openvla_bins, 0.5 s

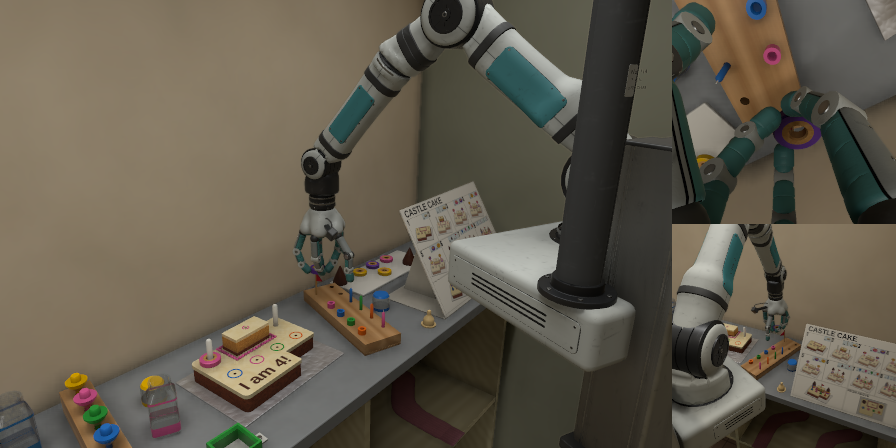R -29 103 1144, 1 95 32, -76 -20 62, 89, tips 0 -79 147, 10 -3 147, 23 30 147, -24 32 147, -9 -4 147. Camera 1441, -1 -95 -31

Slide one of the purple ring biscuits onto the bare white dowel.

77 149 54 128 128 128 119 128 128 128 128 128 128 128 128 128 128 128 128 128 128 128
